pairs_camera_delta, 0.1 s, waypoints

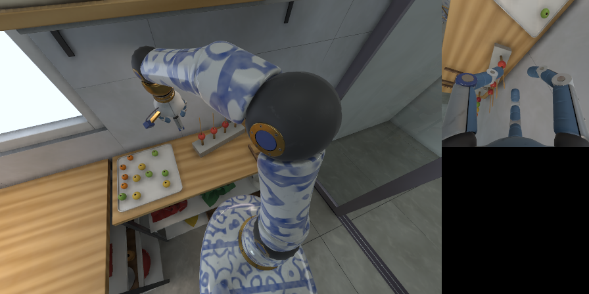R -161 -98 595, -2 32 95, -48 -84 27, 48, tips 0 -32 147, 28 16 147, -28 16 147. Base. Camera 698, 0 -58 -81

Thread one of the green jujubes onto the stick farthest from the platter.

position x=-36 y=+44 z=+10 rotation rx=-4.2 ry=-6.6 rz=-14.8 grip=+1 thumb thumb_x=+0 thumb_y=+1 thumb_z=+0 index index_x=-1 index_y=+0 index_z=-1 middle middle_x=+0 middle_y=+1 middle_z=+0 | base forward=+0 left=+0 turn_left=+0.0
